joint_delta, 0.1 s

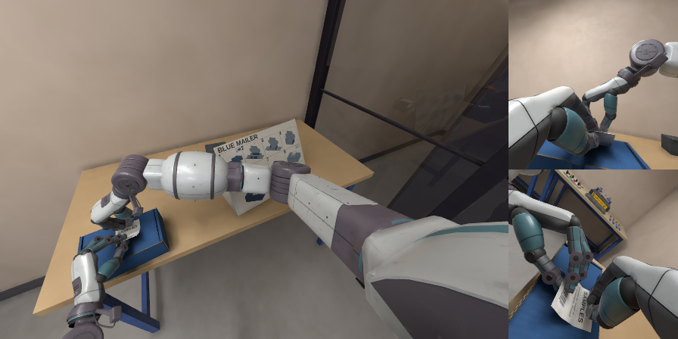R joints 70 14 -73 93 60 -60 -16, 627 227 98, 19 0 -98, 10 100 2, 1, tips 22 48 152, 30 68 153, 6 71 154. L joints 75 66 -121 127 121 77 -16, 547 227 108, 78 -46 -43, -62 -45 -64, 0, tips 21 -51 153, 30 -65 154, 5 -72 154. Torso joints 555. Base. Head -25 42. Camera 120 -36 663, 68 -31 -67, -42 -91 0

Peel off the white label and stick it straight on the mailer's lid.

R499501496497495500497499t501502500i500500500m500500500 L503502501502500498500500t503490497i499507497m500502499 T499 B500500500
